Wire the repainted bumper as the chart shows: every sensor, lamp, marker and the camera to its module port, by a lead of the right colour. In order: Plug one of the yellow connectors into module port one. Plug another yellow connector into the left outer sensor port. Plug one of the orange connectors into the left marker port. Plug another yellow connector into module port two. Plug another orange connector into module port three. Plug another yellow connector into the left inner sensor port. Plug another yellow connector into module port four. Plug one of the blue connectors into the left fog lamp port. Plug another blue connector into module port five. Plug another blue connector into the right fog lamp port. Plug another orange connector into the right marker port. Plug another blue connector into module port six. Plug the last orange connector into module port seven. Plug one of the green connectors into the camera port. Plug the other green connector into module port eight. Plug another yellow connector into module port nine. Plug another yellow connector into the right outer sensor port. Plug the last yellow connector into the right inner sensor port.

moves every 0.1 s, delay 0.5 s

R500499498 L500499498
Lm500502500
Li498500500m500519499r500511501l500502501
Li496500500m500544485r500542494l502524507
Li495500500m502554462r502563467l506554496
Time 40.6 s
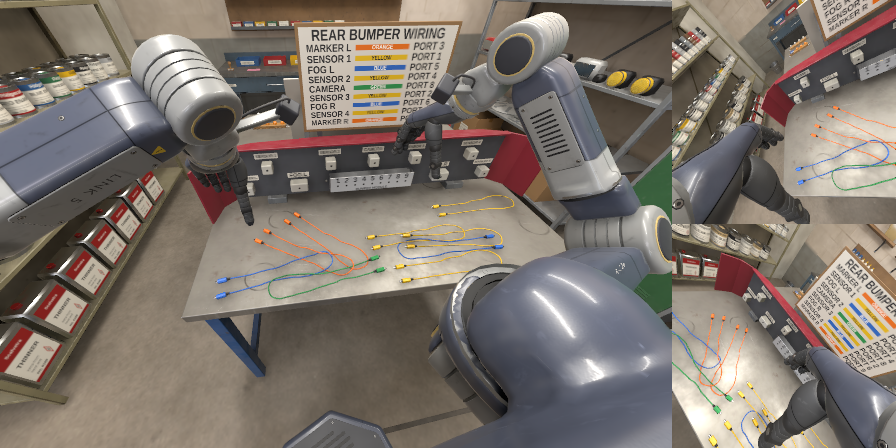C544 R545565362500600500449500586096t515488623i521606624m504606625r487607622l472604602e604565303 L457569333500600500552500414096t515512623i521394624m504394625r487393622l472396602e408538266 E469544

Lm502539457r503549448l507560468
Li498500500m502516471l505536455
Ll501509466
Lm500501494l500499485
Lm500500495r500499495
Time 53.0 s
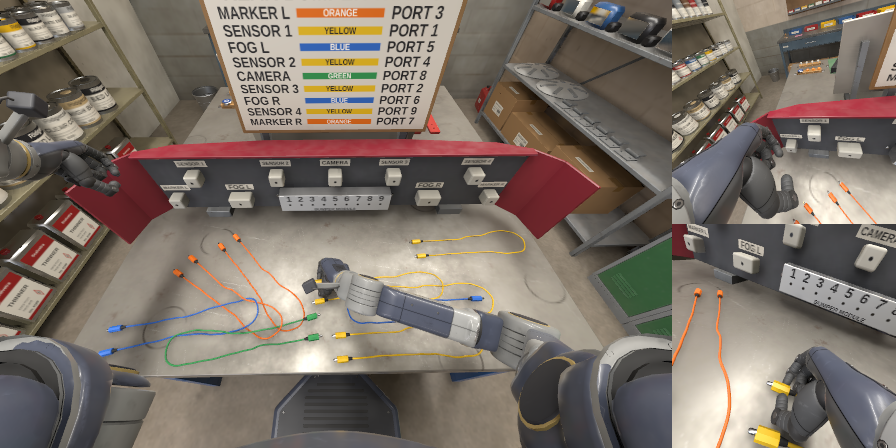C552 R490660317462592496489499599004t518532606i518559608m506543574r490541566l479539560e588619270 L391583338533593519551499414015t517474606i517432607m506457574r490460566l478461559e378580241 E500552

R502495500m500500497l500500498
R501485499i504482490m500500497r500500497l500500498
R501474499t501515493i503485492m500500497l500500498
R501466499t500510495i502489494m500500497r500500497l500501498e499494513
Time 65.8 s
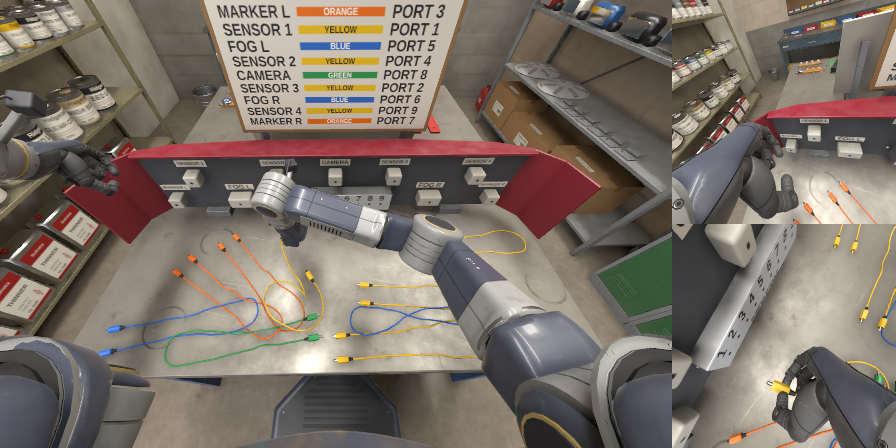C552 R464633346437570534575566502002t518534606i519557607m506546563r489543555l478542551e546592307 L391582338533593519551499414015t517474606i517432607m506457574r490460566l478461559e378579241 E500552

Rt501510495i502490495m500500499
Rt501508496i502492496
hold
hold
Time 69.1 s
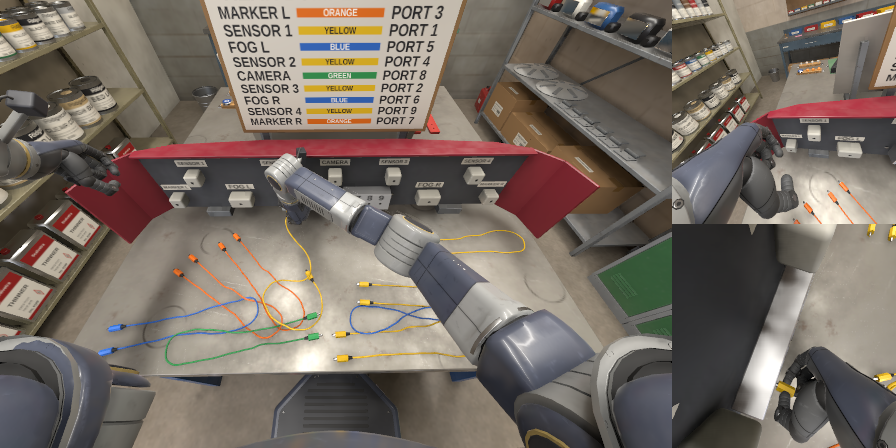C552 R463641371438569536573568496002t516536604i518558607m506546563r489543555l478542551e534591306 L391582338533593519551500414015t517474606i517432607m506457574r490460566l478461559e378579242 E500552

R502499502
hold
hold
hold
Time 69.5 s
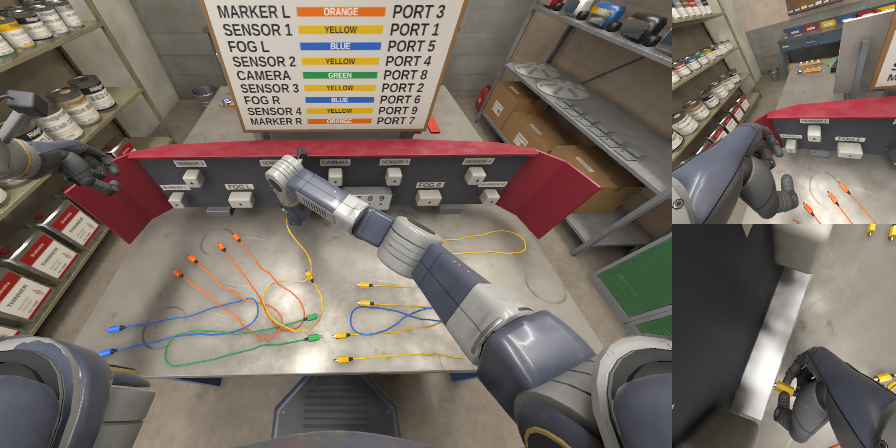C552 R464641369437569536573568496002t517535605i518558607m506546563r489543555l478542551e536592304 L391583338533593519551499414015t517474606i517432607m506457574r490460566l478461559e378579241 E500552

R500497505
R499496508
R500495509
R500495510
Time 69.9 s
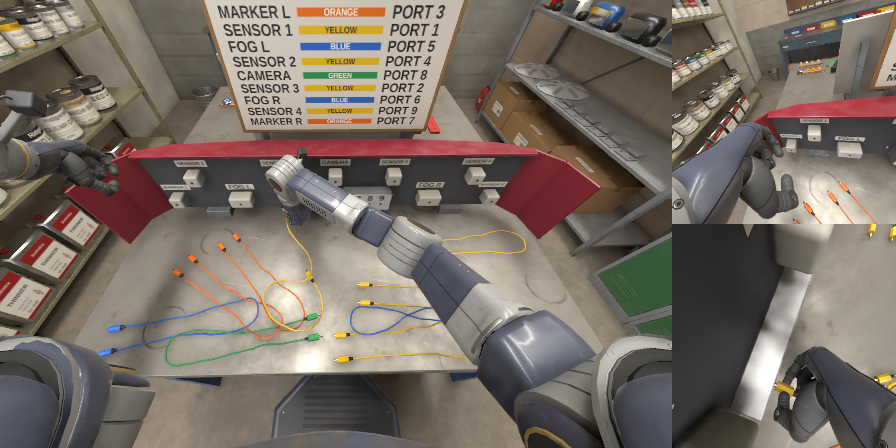C552 R464641370437569536573568497002t517535605i518558607m506546563r489543555l478542551e536592305 L391582338533593519551499414015t517474606i517432607m506457574r490460566l478461559e378579241 E500552

R500496509501496500500
R501496507501494500500
R499496506501502501500
R497497506502511501500e490491501
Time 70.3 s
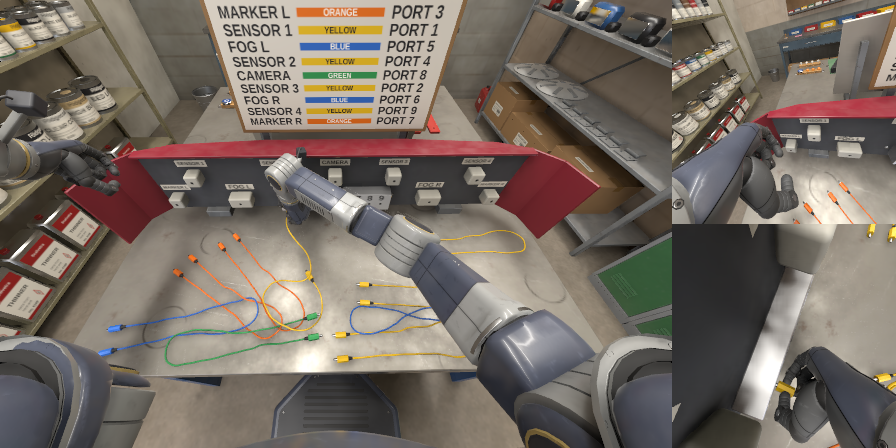C552 R463641371438570536573568496002t516536605i518558607m506546563r489543555l478542551e535591306 L391582338533593519551500414015t517474606i517432607m506457574r490460566l478461559e378579242 E500552

R497497506503510500500
R497498506505503500500
R499499506506496501500
R500499506506492501500
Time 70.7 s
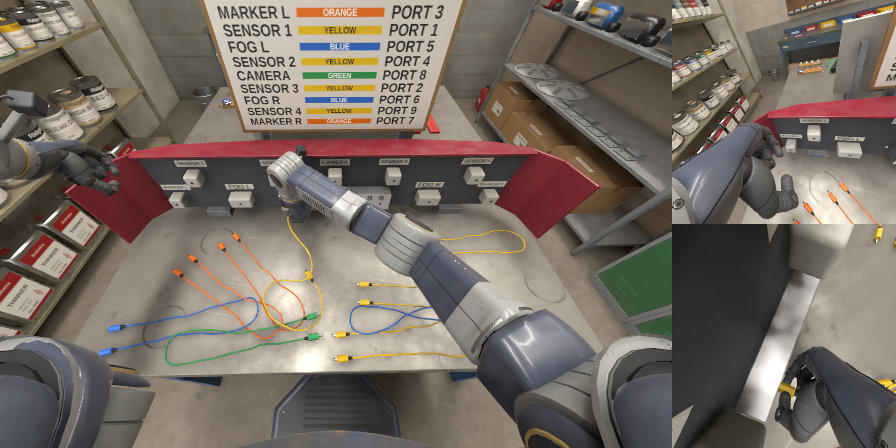C552 R463641372437570533574568498002t515536605i518559608m506546563r489543555l478542551e534591306 L391582338533593519551500414015t517474606i517432607m506457574r490460566l478461559e378579242 E500552

R501499506500491500500
R501498506494492499500
R500497505495498500500
R499497504499504500500
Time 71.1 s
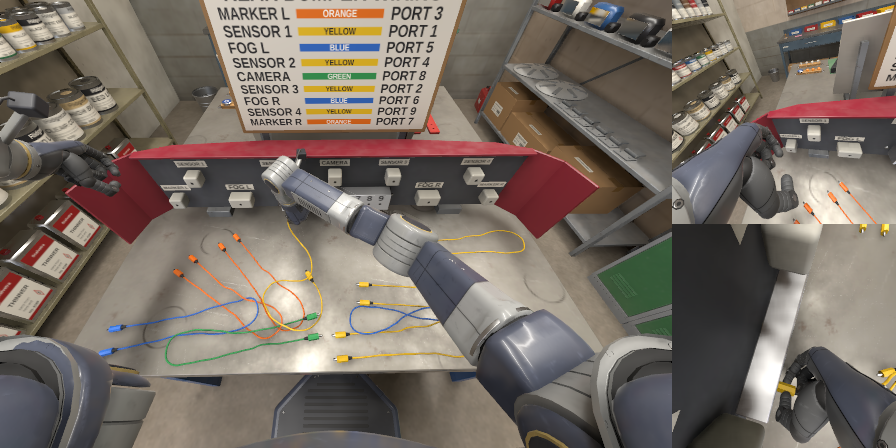C552 R463641372440568542573568494002t515536604i518559607m506546563r489543555l478542551e533590306 L391583338533593519551500414015t517474606i517432607m506457574r490460566l478461559e378580242 E500552

R500498502500505500500
R501499500
R501499498
R501500498
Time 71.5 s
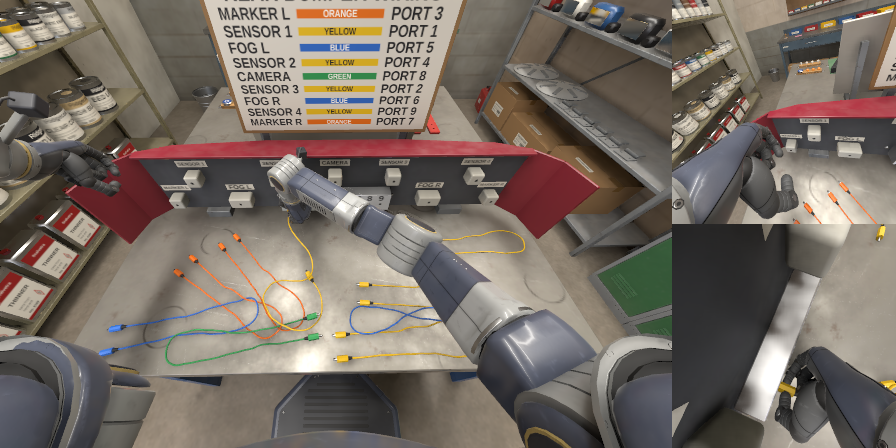C552 R463641372436569534574568500002t515536604i518559607m506546563r489543555l478542551e535591306 L391583338533593519551500414015t517474606i517432607m506457574r490460566l478461559e378580242 E500552

R501500500
R502500502
hold
hold
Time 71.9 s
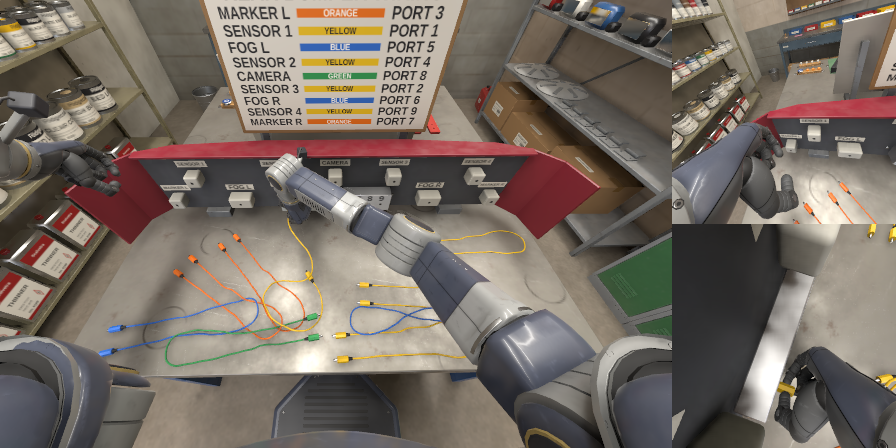C552 R464641371438569537573568496002t516535605i518558607m506546563r489543555l478542551e535591305 L391583338533593519551499414015t517474606i517432607m506457574r490460566l478461559e378579241 E500552

hold
R501500501t503514493i503486492
R501500500t501505498i501495498
Rt500499500i500501500
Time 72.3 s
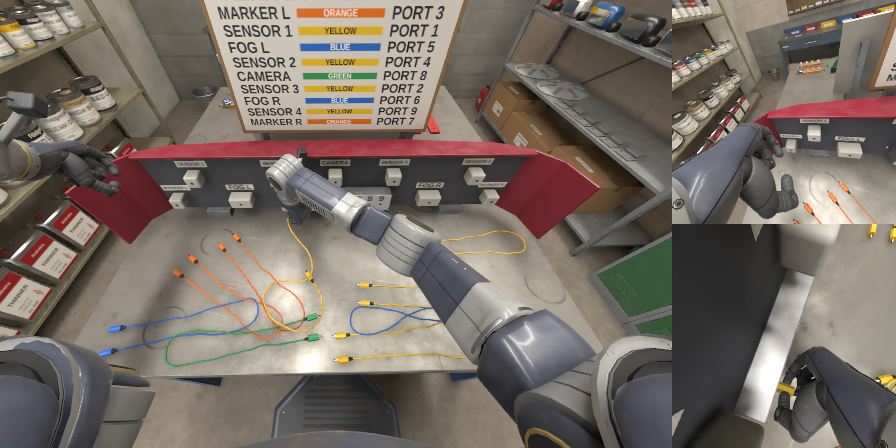C552 R464641371438569536573568496002t516535605i518558607m506546563r489543555l478542551e535591305 L391583338533593519551500414015t517474606i517432607m506457574r490460566l478461559e378579241 E500552

R501500499t500497501i500502500
Rt501496500i500502499
Rt500495502i499503500
Rt501492500i499508500m500499505r500498504l500499504
Rt501495500i499506500m500498507r500499503l500499503
Rt501498500m500498507r501498506l501498505
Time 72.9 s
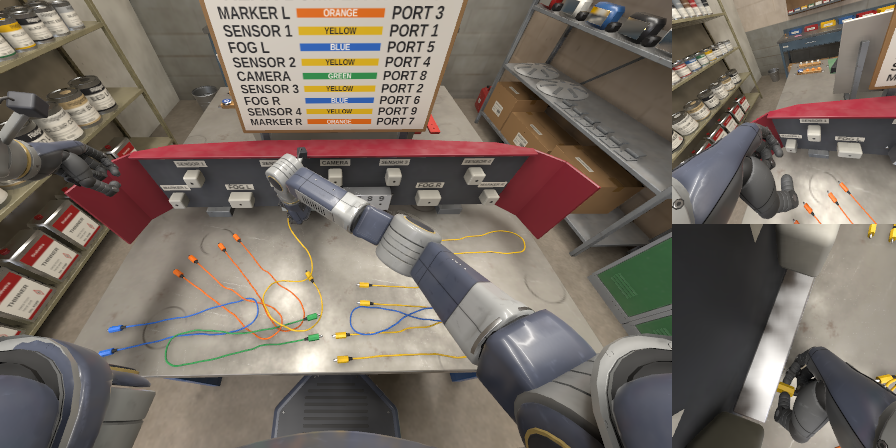C552 R464641371438569536573568496003t516535605i518560608m506546563r489543555l478542551e535591305 L391583338533593519551499414015t517474606i517432607m506457574r490460566l478461559e378579241 E500552

R502499499m500500506l501499502
R504497499m500500504r500500502l500500502
R506494497m500500503r500500502l500500502
R509489492
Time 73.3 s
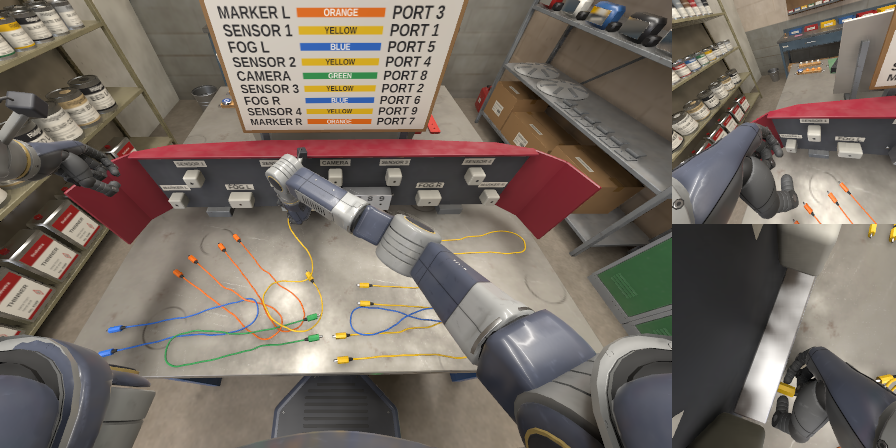C552 R464641371438569536573568496012t516528606i518564607m506545564r489542556l478541551e535591305 L391583338533593519551499414015t517474606i517432607m506457574r490460566l478461559e378579241 E500552

R511484486r500500502
R514480479500498500500r500500502l501500502
R517479474501497499500r500500502e525507501
R526479476501494497500e530506501
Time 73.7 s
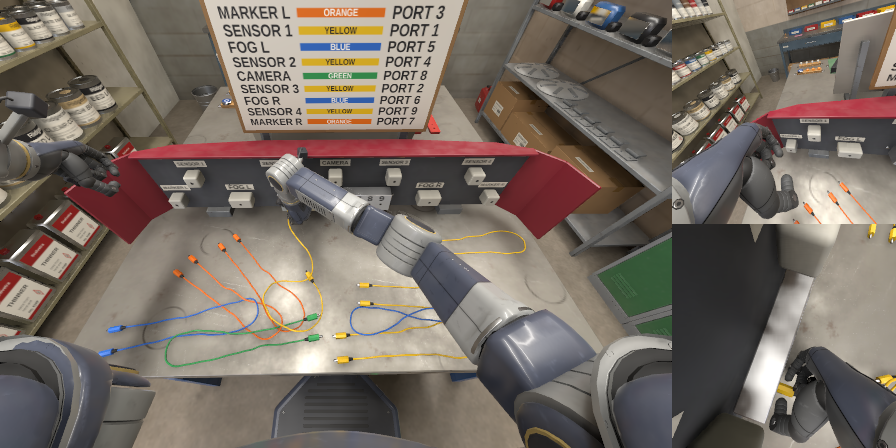C552 R464641371438569536573568496015t517526606i517568607m506544573r490541562l478540556e536591305 L391583338533593519551499414015t517474606i517432607m506457574r490460566l478461559e378579241 E500552

R536480481501490495500e534505500
R546481487502487494500e539503498
R552481491503485493500e542501497
R555481493503484492500e543498496
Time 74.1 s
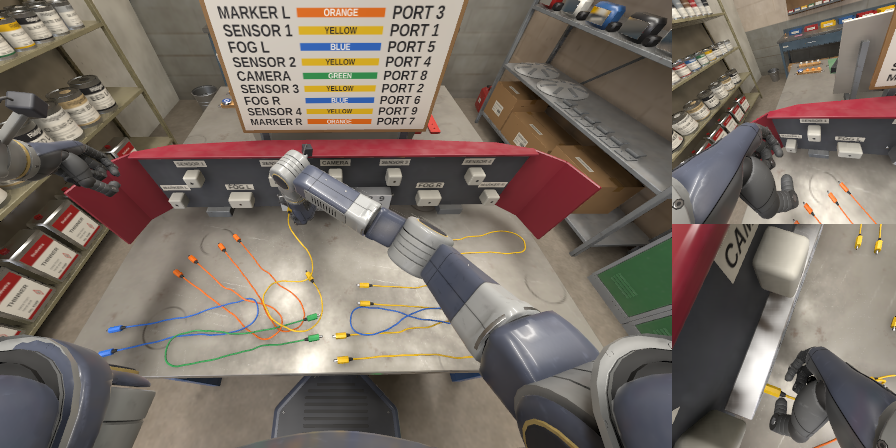C552 R469634365438569536573568497015t517526606i517568607m506543574r490541564l478539558e543594305 L391583338533593519551499414015t517474606i517432607m506457574r490460566l478461559e378579241 E500552

R556481494503484491500e543496494
R555481494503484491500e542494491
R555481494502484492500e541493488
R555482494502484492500e541492486
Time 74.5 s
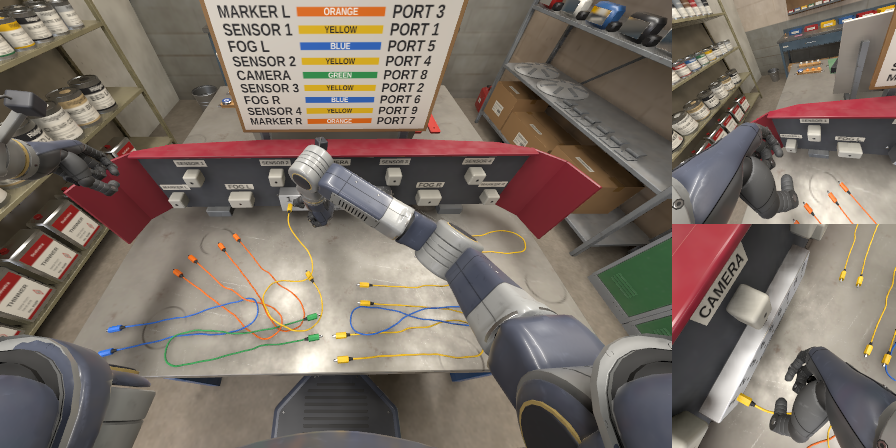C552 R483626357438572530577563509015t517526606i517568607m506543574r490541565l479540559e558596305 L391583338533593519551499414015t517474606i517432607m506457574r490460566l478461559e378579241 E500552

R555482494503484492500e540491484
R554481494504485492500e539491481
R553481494504485493500e536491478
R553482493504485494500e536493473
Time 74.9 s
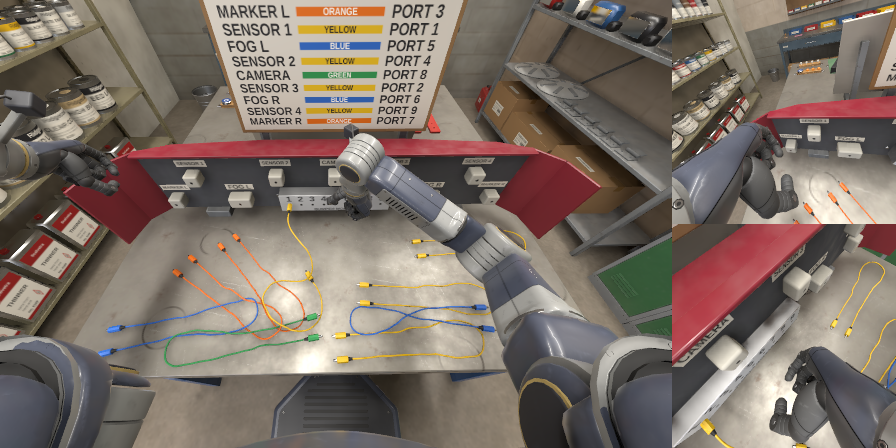C552 R507618354441579519580552530015t517526606i517568607m506543574r490541565l479540559e577595302 L391582338533593519551499414015t517474606i517432607m506457574r490460566l478461559e378579241 E500552

R553482493505485495500e534494469
R553482493507484495500e531497465
R554482493508484496500e527499462
R555482493507484496500e524500461
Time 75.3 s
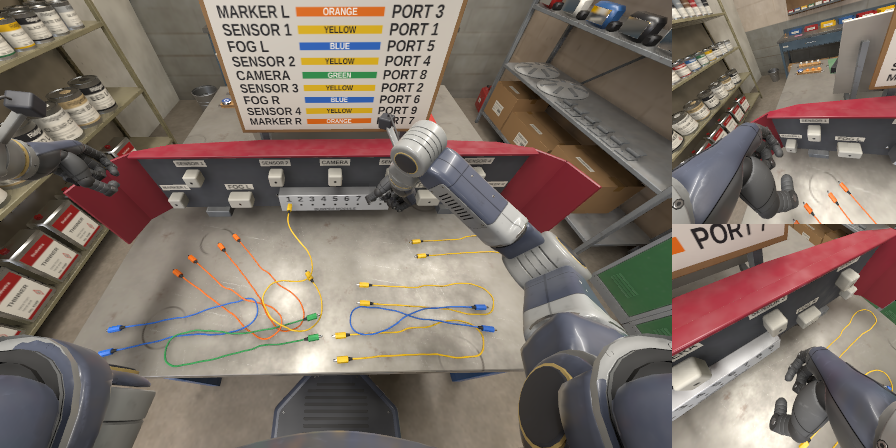C552 R531610351447585510576541551015t517526606i517568607m506543574r490541565l479540559e595592294 L391582338533593519551499414015t517474606i517432607m506457574r490460566l478461559e377579241 E500552

R555482493507484496500e519499464
R554482493508484496500e516499466
R554482492508484496500e512499469
R554481492508484496500e509498474
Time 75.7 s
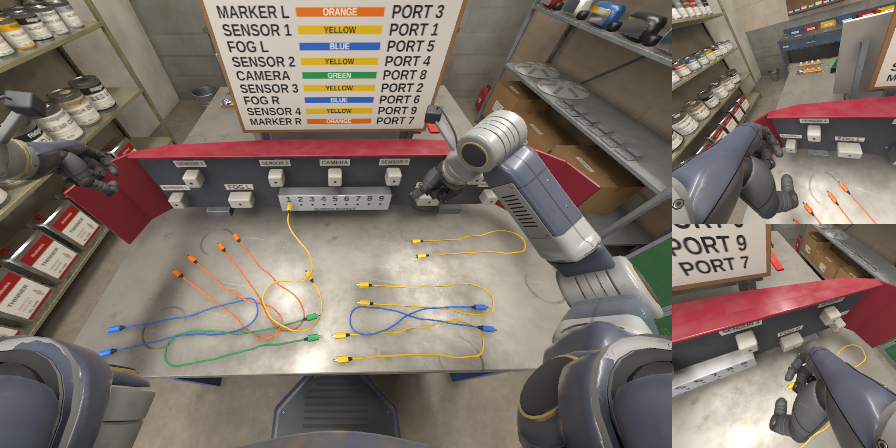C552 R554602349453588505564530570015t517526606i517568607m506543574r490541565l479540559e610590281 L391582338533593519551499414015t517474606i517432607m506457574r490460566l478461559e377579241 E500552

R553482493508484496500e507496480
R550484493507485496500e506495485
R545485494506487497500e505493490
R534488495505491498500
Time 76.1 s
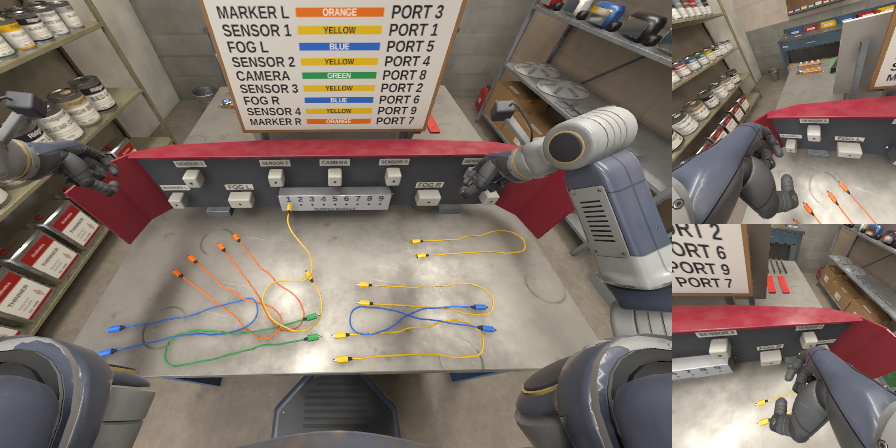C552 R578595346457590504547518587015t517526606i517568607m506543574r490541565l479540559e619589264 L391582338533593519551499414015t517474606i517432607m506457574r490460566l478461559e377579241 E500552

R521492496503494498500
R509496497
R503499499501499499500
R500500499
